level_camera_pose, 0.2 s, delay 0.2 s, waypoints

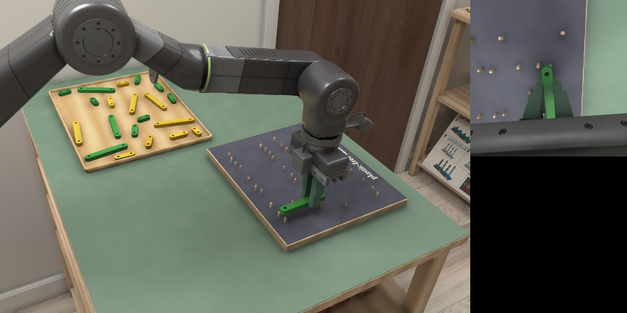R 162 597 694, 0 100 0, 48 0 -88, 13. Base. Camera 654, 2 59 81, 100 -3 0
R541649424500600500548500412013 B500500500

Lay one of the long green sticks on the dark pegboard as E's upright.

R542650423500600500548500412000
